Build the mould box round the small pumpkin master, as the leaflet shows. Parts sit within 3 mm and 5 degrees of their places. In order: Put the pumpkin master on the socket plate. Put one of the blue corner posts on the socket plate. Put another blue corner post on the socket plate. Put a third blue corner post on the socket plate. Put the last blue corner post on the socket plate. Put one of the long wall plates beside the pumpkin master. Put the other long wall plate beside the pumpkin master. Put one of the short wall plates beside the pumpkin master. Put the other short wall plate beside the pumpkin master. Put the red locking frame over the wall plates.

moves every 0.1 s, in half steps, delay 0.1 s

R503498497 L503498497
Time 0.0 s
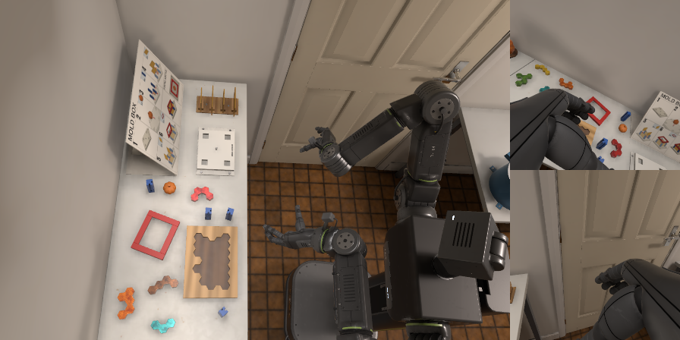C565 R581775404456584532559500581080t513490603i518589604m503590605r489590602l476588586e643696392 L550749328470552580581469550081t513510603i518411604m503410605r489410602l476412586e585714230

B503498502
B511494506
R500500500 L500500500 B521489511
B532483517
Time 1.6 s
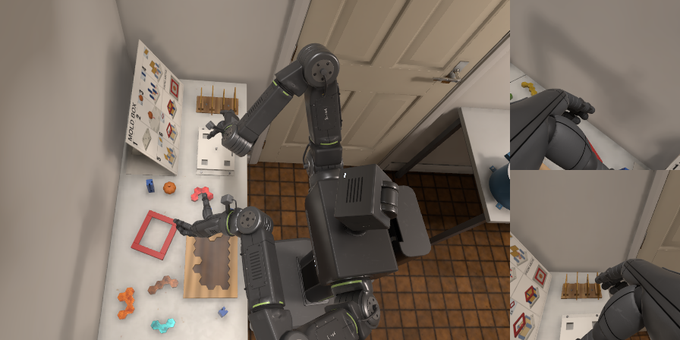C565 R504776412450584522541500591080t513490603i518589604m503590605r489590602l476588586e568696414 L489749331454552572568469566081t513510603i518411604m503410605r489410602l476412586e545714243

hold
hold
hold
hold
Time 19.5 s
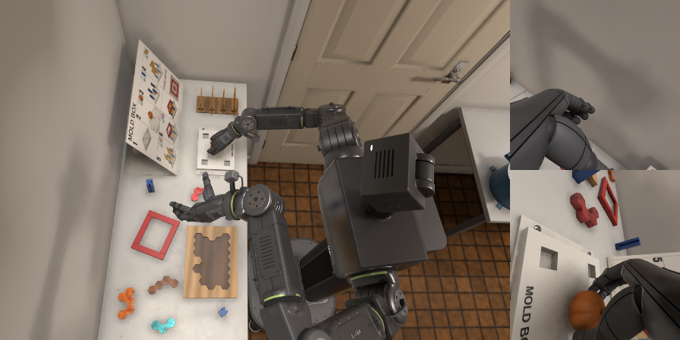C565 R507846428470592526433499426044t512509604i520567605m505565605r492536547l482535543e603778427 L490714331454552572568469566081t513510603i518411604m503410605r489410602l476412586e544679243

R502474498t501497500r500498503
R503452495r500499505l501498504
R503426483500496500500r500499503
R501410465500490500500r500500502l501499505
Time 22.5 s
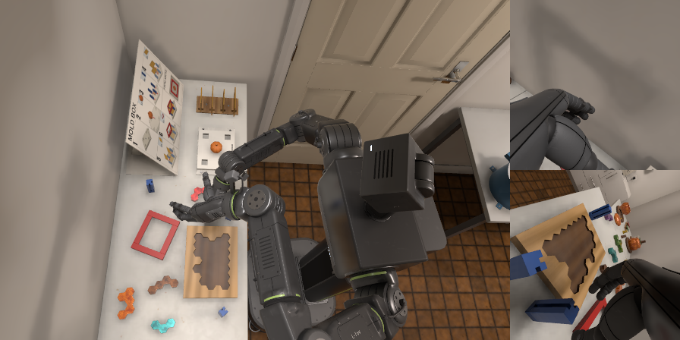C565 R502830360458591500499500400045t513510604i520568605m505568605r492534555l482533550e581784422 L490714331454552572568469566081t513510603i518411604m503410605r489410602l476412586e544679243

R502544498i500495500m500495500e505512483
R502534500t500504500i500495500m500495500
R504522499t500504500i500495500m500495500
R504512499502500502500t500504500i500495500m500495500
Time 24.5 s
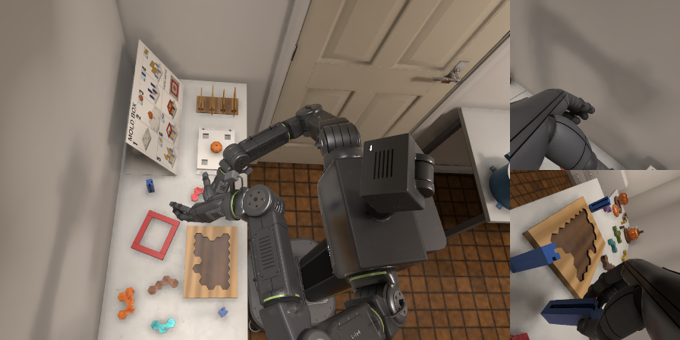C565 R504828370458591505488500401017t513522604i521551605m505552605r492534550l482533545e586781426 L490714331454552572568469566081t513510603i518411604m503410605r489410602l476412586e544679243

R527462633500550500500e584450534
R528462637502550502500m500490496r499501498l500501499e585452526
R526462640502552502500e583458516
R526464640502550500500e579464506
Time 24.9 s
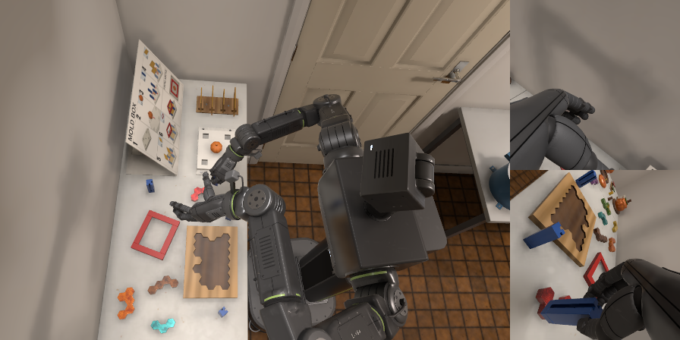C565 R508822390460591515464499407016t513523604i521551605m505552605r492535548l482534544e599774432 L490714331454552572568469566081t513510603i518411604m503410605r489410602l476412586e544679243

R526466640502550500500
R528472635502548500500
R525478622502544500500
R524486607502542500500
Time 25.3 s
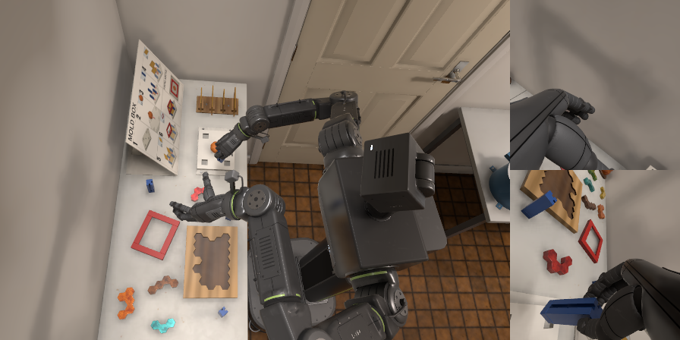C565 R512817412466591524441499419016t513523604i521551605m505552605r491535547l482534543e610768433 L490714331454552572568469566081t513510603i518411604m503410605r489410602l476412586e544679243

R520492588502542500500
R517496572502546500500
R512502561502550500500
R511506555502552500500
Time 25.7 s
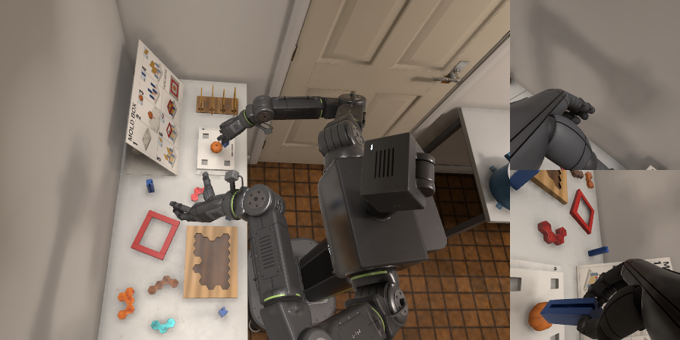C565 R514816426472591531424499435016t513523604i521551605m505552605r491535547l482534543e616768430 L490714331454552572568469566081t513510603i518411604m503410605r489410602l476412586e544679243

R510514551502554500500
R510520547502554500500
R507530544500554502500
R506536538500554502500
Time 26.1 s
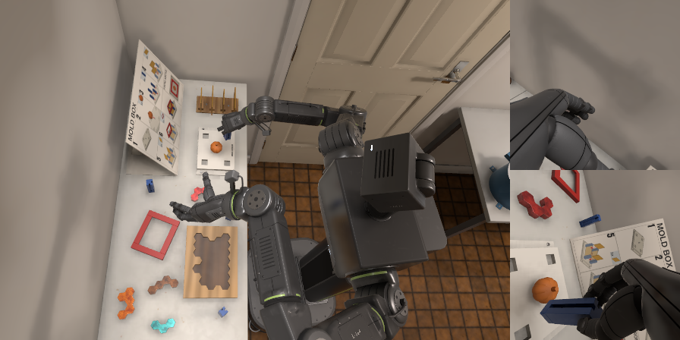C565 R516818434482591538409500458016t513523604i521551605m505552605r491535547l482534543e618775423 L490714331454552572568469566081t513510603i518411604m503410605r489410602l476412586e544679243

R507542533500552500500
R506544529500552500500
R505548524502546500500
R504546518502538500500
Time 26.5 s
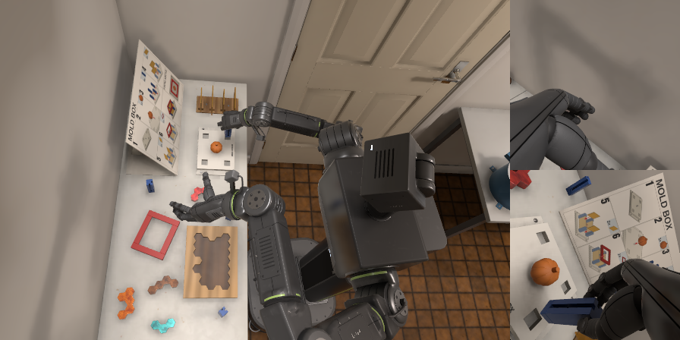C565 R517824440493591541401499484016t513523604i521551605m505552605r491535547l482534543e616783414 L490714331454552572568469566081t513510603i518411604m503410605r489410602l476412586e544679243

R502536510502526500500
hold
hold
hold
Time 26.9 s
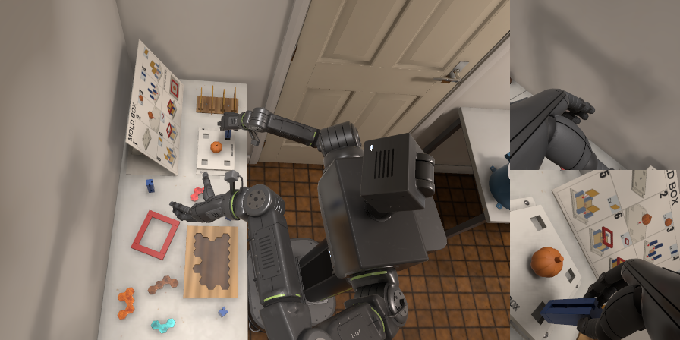C565 R517830442499591542400500498016t513523604i521551605m505552605r491535547l482534543e612789406 L490714331454552572568469566081t513510603i518411604m503410605r489410602l476412586e544679243

hold
hold
R504508499500502500500
R506514501500504502500t504523492i497487495r500501499l500501499
R506520501
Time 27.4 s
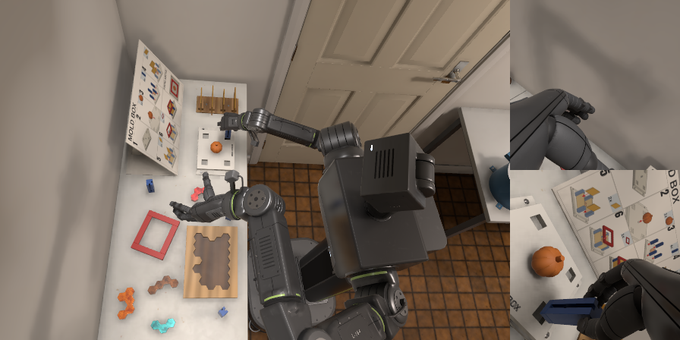C565 R517831442499590543400500499016t513523604i521551605m505552605r491535547l482534543e612789406 L490714331454552572568469566081t513510603i518411604m503410605r489410602l476412586e544679243

R504520501
R504520499
R502520500
R502520498
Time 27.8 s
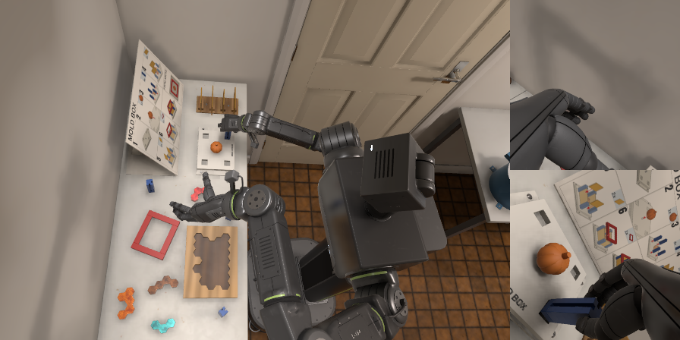C565 R517834443499590543400499500016t514522605i520552605m505551605r491536546l482535542e612790404 L490714331454552572568469566081t513510603i518411604m503410605r489410602l476412586e544679243

R502522498
R502522500
Ri498489496m500492497
hold
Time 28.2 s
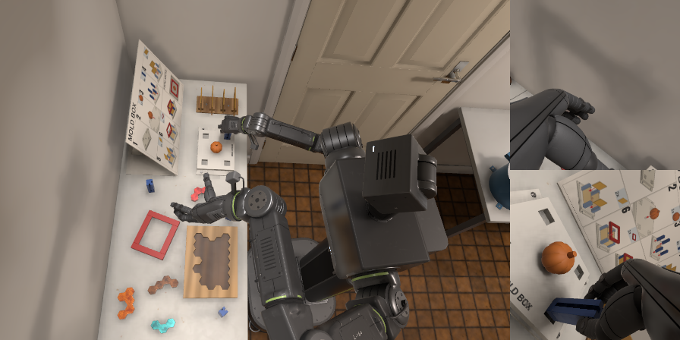C565 R518836442499590543400498500016t514521605i520551605m505550604r491536546l482535542e612791403 L490714331454552572568469566081t513510603i518411604m503410605r489410602l476412586e544679243

Rt501525491
hold
Rt500524492
hold
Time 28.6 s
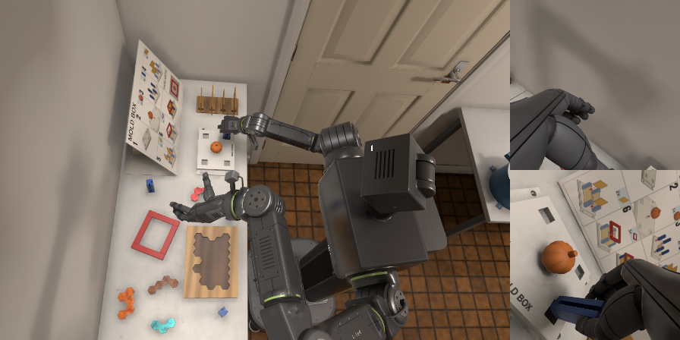C565 R517837443499590543400498500016t515522605i519551605m505550605r491536546l482535542e612791403 L490714331454552572568469566081t513510603i518411604m503410605r489410602l476412586e544679243

R502492500
R502480498e500502500
R504468499e500500502
R504460499
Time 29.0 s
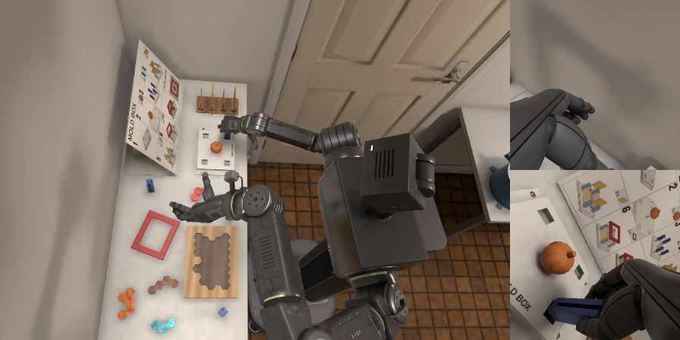C565 R517835443499590543400499500017t514522605i519552605m505551605r491536546l482535542e612791403 L490714331454552572568469566081t513510603i518411604m503410605r489410602l476412586e544679243

R504458499
R504460497
R502470498
hold
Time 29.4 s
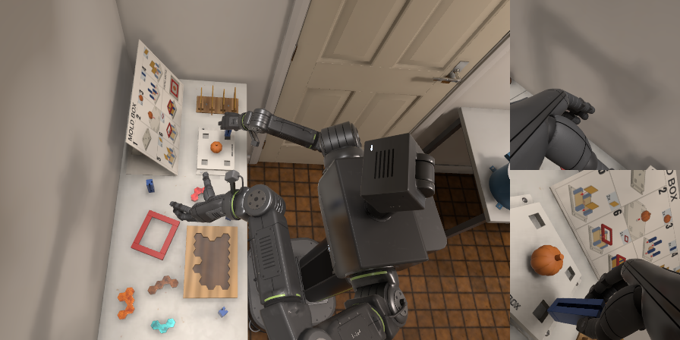C565 R518830443499590543400499500017t514522605i519552605m505551605r491536546l482535542e612790404 L490714331454552572568469566081t513510603i518411604m503410605r489410602l476412586e544679243

R502496500
R502506500
R502512500
R502514498
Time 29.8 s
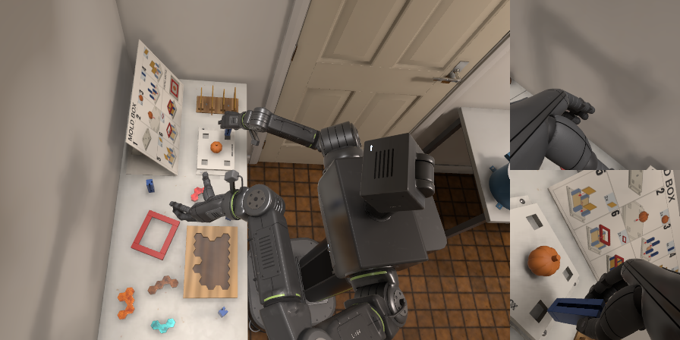C565 R518829443499590543400499500017t514522605i519552605m505551605r491536546l482535542e612790405 L490714331454552572568469566081t513510603i518411604m503410605r489410602l476412586e544679243

hold
hold
hold
hold
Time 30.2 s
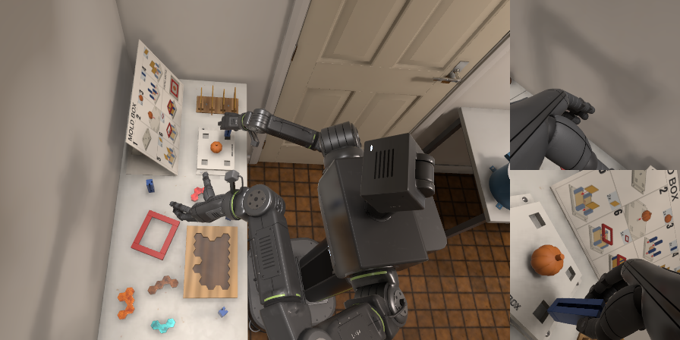C565 R517831443499590543400499500017t513522605i519552605m505551605r491536546l482535542e612790404 L490714331454552572568469566081t513510603i518411604m503410605r489410602l476412586e544679243

Rt500523491m500491495
hold
R502500498500500498500
R502506498498498490500
R500514498496498482500
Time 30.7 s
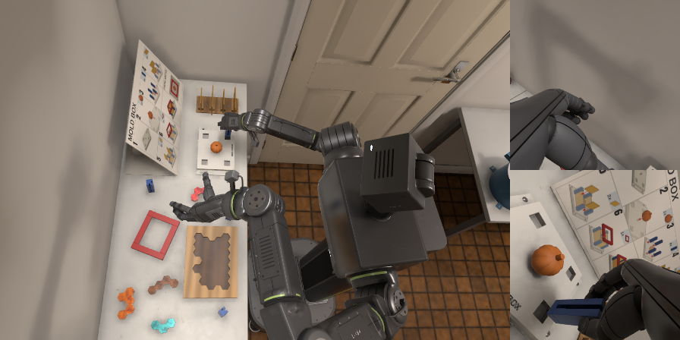C565 R517831443499590543400499500016t512523604i519552605m506552605r491536546l482535542e612790404 L490714331454552572568469566081t513510603i518411604m503410605r489410602l476412586e544679243

R500520500496498482500
R498522498t503522493i499489496m499489495
R500520500
R502520498
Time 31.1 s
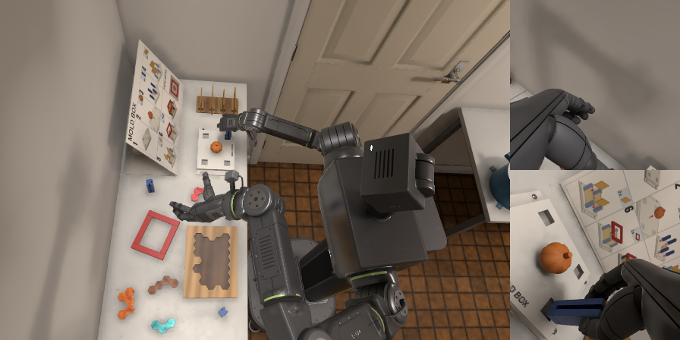C565 R517834443506591541400507499016t511523604i519552605m506553605r491536546l482535542e609790406 L490714331454552572568469566081t513510603i518411604m503410605r489410602l476412586e544679243

R504520497
R504520497
R502520498
R502522500t504522492
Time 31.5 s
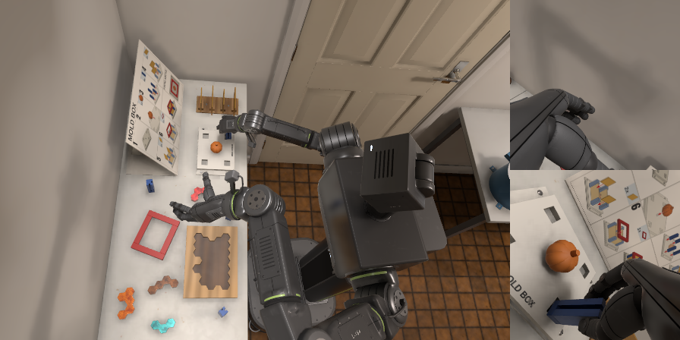C565 R517837443507591541400508499016t511523604i520551605m506552605r491536546l482535542e608791406 L490714331454552572568469566081t513510603i518411604m503410605r489410602l476412586e544679243

R504522499
Rt507522493m498488495
R506516501
hold
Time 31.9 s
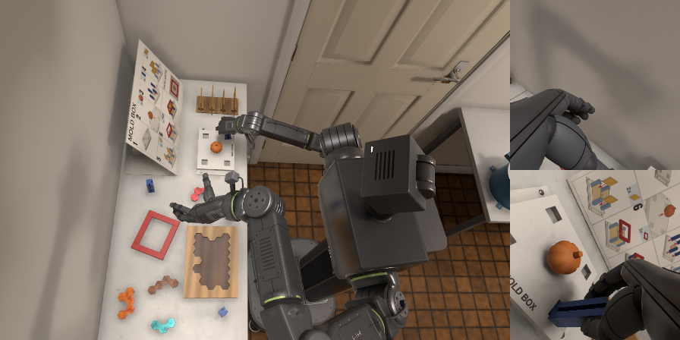C565 R517838442506591542400507499016t509524604i519552605m506553605r491536546l482535542e608791406 L490714331454552572568469566081t513510603i518411604m503410605r489410602l476412586e544679243

hold
Rt509522493
R507508503
R507498503
R507486503
